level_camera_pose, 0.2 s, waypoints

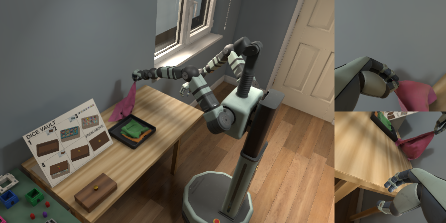R 222 1157 1682, -13 99 -8, -90 -15 -40, 29, tips 12 18 104, 20 60 105, 5 60 105, -8 34 56. L -135 966 1546, -32 91 26, 72 41 -56, 0, tips 13 -37 102, 19 -46 104, 5 -44 104, -9 -36 47. Base. Camera 1194, 5 62 79, 100 -8 0
R556789671487599492410485460029t500500500i500500500m500500500r500500500 L466741637468591526572541444000t500500500i500500500m500500500r500500500 B500500500

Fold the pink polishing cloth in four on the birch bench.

R556789671487599492410485460030t500499500 L468739638468591527570542442000t501490496i499504498m499504497
